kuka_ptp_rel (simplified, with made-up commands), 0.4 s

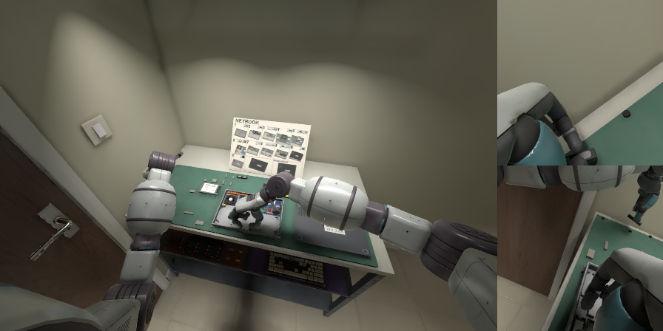R joints 69 27 -85 96 88 -53 -26, 519 121 43, -20 1 -98, 2 100 1, 16, tips 24 33 133, 26 84 136, 9 54 93. L joints 26 17 15 98 -21 -95 60, 624 571 63, 8 1 -100, -14 -99 -3, 0, tips 24 -43 133, 27 -71 136, 9 -55 83. Torso joints 553. Base. Head 13 41. Camera 131 19 722, 74 17 -65, 22 -98 0

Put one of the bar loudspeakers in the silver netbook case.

R: PTP_REL {A1 0.04, A2 0.01, A3 0.00, A4 0.08, A5 -0.06, A6 0.00, A7 0.08}
R: GRIP(16.1)
L: PTP_REL {A1 -7.41, A2 3.57, A3 -1.75, A4 9.68, A5 17.17, A6 7.38, A7 -18.12}
L: SET_thumb({thumb_x 0.9, thumb_y -3.0, thumb_z -1.5})
L: SET_index({index_x 0.9, index_y 2.1, index_z -1.3})
L: SET_middle({middle_x 0.0, middle_y -1.0, middle_z -3.6})
